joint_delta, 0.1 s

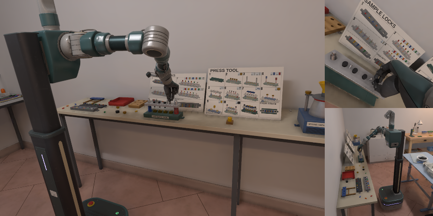R joints 86 88 -115 111 -132 32 -132, 463 -390 122, 2 1 -100, 100 -2 2, 7, tips 15 35 124, 24 59 125, 6 56 124, -10 43 56, -22 42 51. Torso joints 774. Base. Camera -623 -864 457, 85 42 -31, 42 -91 -8

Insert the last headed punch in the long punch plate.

R493495497495487493514493t502511497i498492497m500497498r500499500l500500500
